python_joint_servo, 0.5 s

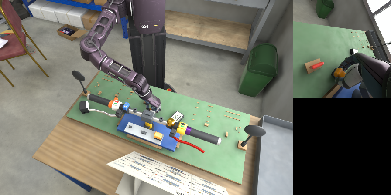R joints 84 32 -107 88 86 -43 -29, 532 -57 890, 18 -24 -95, 14 97 -22, 19, tips 13 24 104, 20 56 105, 5 55 105, -9 34 54, -18 33 48. Torso joints 704. Base. Camera 1063 -110 1725, -59 4 -80, 12 99 -5
arm.servo_j([1.471, 0.550, -1.876, 1.539, 1.505, -0.748, -0.509])
arm.gripper.move(0.019)
arm.move_thumb(0.013, 0.024, 0.104)
arm.move_index(0.020, 0.056, 0.105)
arm.move_middle(0.005, 0.055, 0.105)
arm.move_ring(-0.009, 0.034, 0.054)
arm.move_little(-0.018, 0.033, 0.048)
torso.move(0.704)
base.move(0.000, 0.000, 0.000)

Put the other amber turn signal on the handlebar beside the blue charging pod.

arm.servo_j([1.696, 0.711, -1.898, 1.835, 1.337, -0.906, 0.118])
arm.gripper.move(0.004)
arm.move_thumb(0.015, 0.051, 0.093)
arm.move_index(0.018, 0.041, 0.100)
arm.move_middle(0.004, 0.040, 0.099)
arm.move_ring(-0.008, 0.034, 0.050)
arm.move_little(-0.017, 0.033, 0.045)
torso.move(0.700)
